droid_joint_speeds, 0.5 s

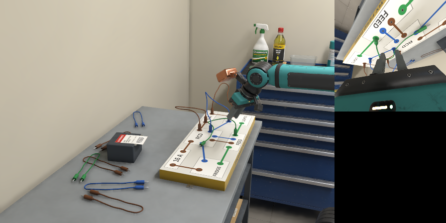R joints 36 -26 120 -7 57 23, 408 -277 146, 34 -37 -87, 82 57 8, 27. Base. Camera 721 1123 703, -3 -93 -35, -100 4 -1

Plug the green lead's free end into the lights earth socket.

[-0.13, 0.35, -0.34, 0.15, 0.63, 0.96, 0.75, 0.000, 0.000, 0.000]
